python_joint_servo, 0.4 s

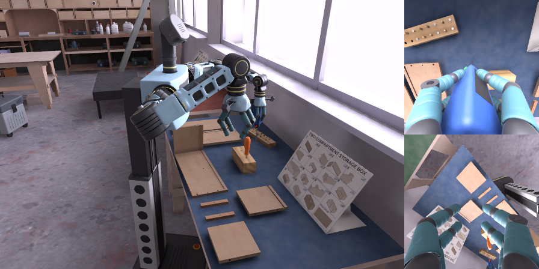R joints 142 82 -110 111 -71 113 52, 373 -376 1321, 5 3 -100, -94 35 -4, 36, tips 19 -26 131, 19 26 131, -19 26 131, -19 -26 131. L joints 83 67 -89 101 -93 85 -37, 470 329 1086, 0 -2 -100, 33 -94 1, 17, tips 20 15 128, 19 -18 130, -19 -17 130, -19 16 130. Torso joints 861. Base. Camera 397 -1275 1735, -14 89 -43, 99 15 -1
right.servo_j([2.484, 1.427, -1.918, 1.931, -1.237, 1.978, 0.914])
right.gripper.move(0.036)
right.move_thumb(0.019, -0.026, 0.131)
right.move_index(0.019, 0.026, 0.131)
right.move_middle(-0.019, 0.026, 0.131)
right.move_ring(-0.019, -0.026, 0.131)
left.servo_j([1.457, 1.176, -1.560, 1.766, -1.618, 1.479, -0.642])
left.gripper.move(0.017)
left.move_thumb(0.020, 0.015, 0.128)
left.move_index(0.019, -0.018, 0.130)
left.move_middle(-0.019, -0.017, 0.130)
left.move_ring(-0.019, 0.016, 0.130)
torso.move(0.861)
base.move(0.000, 0.000, 0.000)

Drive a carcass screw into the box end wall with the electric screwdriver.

right.servo_j([2.484, 1.428, -1.918, 1.932, -1.237, 1.979, 0.914])
left.servo_j([1.423, 1.060, -1.543, 1.344, -1.611, 1.447, -0.413])
left.gripper.move(0.001)
left.move_thumb(0.017, -0.022, 0.102)
left.move_index(0.020, 0.034, 0.075)
left.move_middle(-0.018, 0.035, 0.075)
left.move_ring(-0.018, -0.035, 0.075)
